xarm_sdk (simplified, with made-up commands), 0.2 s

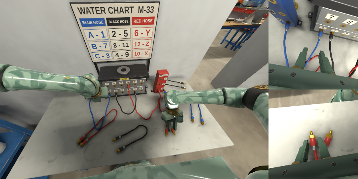R 290 -259 16, -49 -9 -87, -18 98 1, 26. L 487 145 138, 41 0 -91, 1 -100 1, 32. Base. Camera 135 -9 579, 66 -8 -75, -12 -99 0
right.set_servo_cartesian([290.4, -259.4, 16.5, 179.7, -30.1, -169.4])
right.set_gripper_position(201)
left.set_servo_cartesian([487.3, 145.5, 137.6, 179.6, -24.3, 0.5])
left.set_gripper_position(248)
base.move(0.0, 0.0, 0.0)

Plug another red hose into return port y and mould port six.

right.set_servo_cartesian([290.8, -259.6, 16.3, 179.7, -29.8, -169.5])
left.set_servo_cartesian([487.0, 145.3, 137.8, 179.6, -24.3, 0.5])
